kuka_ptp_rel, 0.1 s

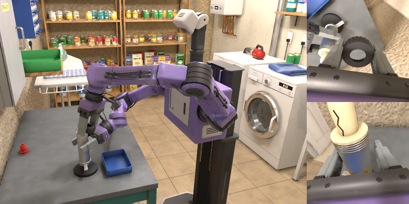R joints 57 30 108 111 -22 69 50, 600 14 134, 91 34 -25, 35 -94 0, 66. L joints 141 24 49 86 103 83 154, 575 126 260, 26 -4 -96, 70 70 16, 56. Torso joints 628. Base. Camera 679 1002 720, -36 -85 -38, -92 38 1

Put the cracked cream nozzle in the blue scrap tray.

R: PTP_REL {A1 2.09, A2 -0.93, A3 1.05, A4 -0.84, A5 5.25, A6 3.63, A7 -4.27}
L: PTP_REL {A1 0.50, A2 1.49, A3 -0.32, A4 1.26, A5 -0.57, A6 -0.96, A7 -0.72}
L: GRIP(46.1)
